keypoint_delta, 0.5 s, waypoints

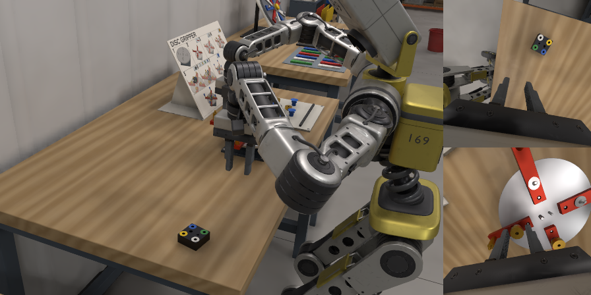R 61 570 1332, 0 100 0, 81 0 -58, 34. L 62 499 890, 0 100 0, -93 0 37, 33. Base. Camera 662, 2 45 89, 100 -5 0

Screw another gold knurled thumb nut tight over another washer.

R500500499499501442502500563 L500500500500500500500499500 B500500500
